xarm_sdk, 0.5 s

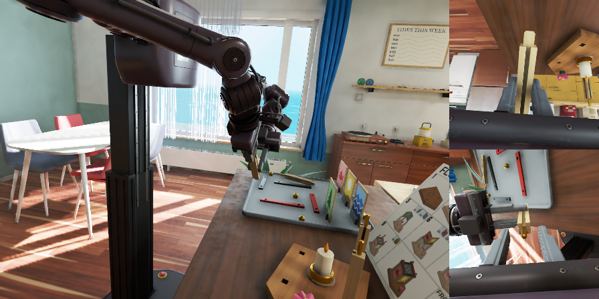R 429 -171 257, -1 71 -71, 0 -71 -71, 41. L 428 -101 193, 0 -71 -70, 100 1 0, 19. Base. Camera 579 -810 422, -32 91 -25, 93 35 7
right.set_servo_cartesian([428.8, -170.9, 257.5, -135.1, 0.2, 0.4])
right.set_gripper_position(313)
left.set_servo_cartesian([428.2, -100.9, 192.6, -180.0, 45.2, 90.4])
left.set_gripper_position(149)
base.move(0.0, 0.0, 0.0)

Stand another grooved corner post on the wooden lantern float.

right.set_servo_cartesian([429.8, -136.1, 224.1, -135.1, 0.2, 0.5])
left.set_servo_cartesian([429.5, -99.4, 192.3, -179.9, 45.3, 90.4])
left.set_gripper_position(71)
base.move(0.1, 0.0, 0.0)
